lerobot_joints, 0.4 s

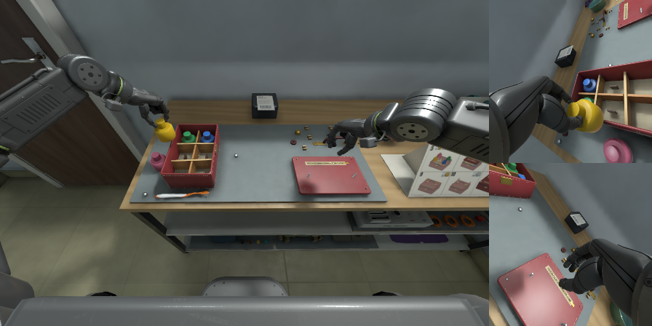R joints 120 76 -121 126 74 -53 36, 468 -260 945, 0 0 -100, 94 34 0, 19, tips 12 24 105, 20 55 106, 6 55 106, -9 34 55, -18 33 50. L joints 79 60 -70 93 94 -65 -16, 567 263 958, 0 0 -100, -70 71 0, 13, tips 14 -21 104, 14 -55 105, 5 -38 53, -8 -35 47, -19 -35 43. Torso joints 648. Base. Head 0 52. Camera 129 1 1311, 61 0 -79, 0 -100 0
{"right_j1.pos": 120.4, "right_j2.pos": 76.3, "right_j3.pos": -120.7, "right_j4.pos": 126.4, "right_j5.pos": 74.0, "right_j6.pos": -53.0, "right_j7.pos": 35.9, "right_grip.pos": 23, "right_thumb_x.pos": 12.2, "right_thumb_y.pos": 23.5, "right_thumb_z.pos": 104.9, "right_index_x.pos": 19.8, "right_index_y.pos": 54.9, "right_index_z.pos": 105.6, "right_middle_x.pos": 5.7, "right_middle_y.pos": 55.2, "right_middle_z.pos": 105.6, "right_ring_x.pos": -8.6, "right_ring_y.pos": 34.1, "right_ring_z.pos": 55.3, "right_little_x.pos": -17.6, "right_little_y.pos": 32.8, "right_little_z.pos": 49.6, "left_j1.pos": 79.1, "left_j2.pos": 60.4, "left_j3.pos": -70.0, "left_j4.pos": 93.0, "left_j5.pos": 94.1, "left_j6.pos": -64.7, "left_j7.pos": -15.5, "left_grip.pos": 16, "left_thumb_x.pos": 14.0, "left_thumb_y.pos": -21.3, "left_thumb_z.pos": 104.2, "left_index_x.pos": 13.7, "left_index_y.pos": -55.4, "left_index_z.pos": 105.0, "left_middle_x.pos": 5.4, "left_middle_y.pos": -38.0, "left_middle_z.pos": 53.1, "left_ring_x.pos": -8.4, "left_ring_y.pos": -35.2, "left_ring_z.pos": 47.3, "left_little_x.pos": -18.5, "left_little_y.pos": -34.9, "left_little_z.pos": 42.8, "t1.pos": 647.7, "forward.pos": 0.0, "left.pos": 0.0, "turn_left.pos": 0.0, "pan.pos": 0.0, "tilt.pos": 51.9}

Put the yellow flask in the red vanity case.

{"right_j1.pos": 120.2, "right_j2.pos": 75.7, "right_j3.pos": -120.7, "right_j4.pos": 126.1, "right_j5.pos": 74.0, "right_j6.pos": -52.9, "right_j7.pos": 36.1, "right_grip.pos": 24, "right_thumb_x.pos": 12.1, "right_thumb_y.pos": 23.1, "right_thumb_z.pos": 104.9, "right_index_x.pos": 20.6, "right_index_y.pos": 54.5, "right_index_z.pos": 105.5, "right_middle_x.pos": 5.7, "right_middle_y.pos": 55.8, "right_middle_z.pos": 105.7, "right_ring_x.pos": -8.7, "right_ring_y.pos": 34.2, "right_ring_z.pos": 54.4, "right_little_x.pos": -17.3, "right_little_y.pos": 32.9, "right_little_z.pos": 49.8, "left_j1.pos": 79.0, "left_j2.pos": 60.1, "left_j3.pos": -70.0, "left_j4.pos": 92.3, "left_j5.pos": 94.3, "left_j6.pos": -64.6, "left_j7.pos": -16.0, "left_grip.pos": 0, "left_thumb_x.pos": 15.7, "left_thumb_y.pos": -39.3, "left_thumb_z.pos": 98.6, "left_index_x.pos": 15.5, "left_index_y.pos": -39.3, "left_index_z.pos": 99.5, "left_middle_x.pos": 5.4, "left_middle_y.pos": -38.0, "left_middle_z.pos": 53.1, "left_ring_x.pos": -8.5, "left_ring_y.pos": -34.5, "left_ring_z.pos": 48.1, "left_little_x.pos": -18.2, "left_little_y.pos": -34.9, "left_little_z.pos": 42.6, "t1.pos": 647.8, "forward.pos": -63.2, "left.pos": -83.9, "turn_left.pos": 0.0, "pan.pos": 0.0, "tilt.pos": 51.9}
